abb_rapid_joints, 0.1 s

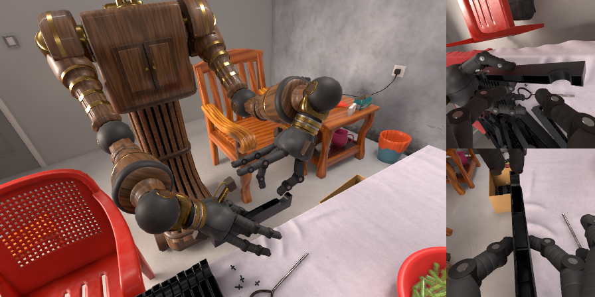R joints 45 -11 48 44 -88 5, 681 58 90, -1 79 -62, 100 3 2, 10, tips 0 -15 144, 23 78 145, 0 13 146, -23 78 145. L joints 42 4 72 43 -107 -93, 671 134 152, 6 -60 -80, 30 77 -56, 35, tips 0 27 145, 23 -103 129, 0 -25 147, -23 -103 129. Torso joints 682. Camera 990 -112 528, -78 32 -54, 44 89 -11
T_ROB_R: MoveAbsJ [45.4,-10.5,48.5,44.1,-87.8,5.5], vmax, fine, tool0;
T_ROB_R: g_MoveTo 10.0;
T_ROB_R: Set_thumb [0.0,-14.8,143.6];
T_ROB_R: Set_index [23.0,78.3,145.1];
T_ROB_R: Set_middle [0.0,12.9,146.1];
T_ROB_R: Set_ring [-23.0,78.3,145.1];
T_ROB_L: MoveAbsJ [42.5,4.4,72.5,42.9,-107.4,-93.1], vmax, fine, tool0;
T_ROB_L: g_MoveTo 34.8;
T_ROB_L: Set_thumb [0.0,27.2,144.8];
T_ROB_L: Set_index [23.0,-102.5,129.3];
T_ROB_L: Set_middle [0.0,-25.2,146.8];
T_ROB_L: Set_ring [-23.0,-102.6,129.3];
Set_torso [682.0];

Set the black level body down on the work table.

T_ROB_R: MoveAbsJ [43.9,-10.4,49.2,47.1,-85.7,4.3], vmax, fine, tool0;
T_ROB_R: g_MoveTo 0.0;
T_ROB_R: Set_thumb [0.0,9.6,131.0];
T_ROB_R: Set_index [23.0,78.6,145.0];
T_ROB_R: Set_middle [0.0,-23.8,122.8];
T_ROB_R: Set_ring [-23.0,78.6,145.0];
T_ROB_L: MoveAbsJ [42.5,6.2,71.6,45.8,-106.9,-80.2], vmax, fine, tool0;
T_ROB_L: g_MoveTo 34.4;
T_ROB_L: Set_thumb [0.0,27.4,145.3];
T_ROB_L: Set_index [23.0,-101.9,129.7];
T_ROB_L: Set_middle [0.0,-25.4,146.7];
T_ROB_L: Set_ring [-23.0,-102.0,129.7];
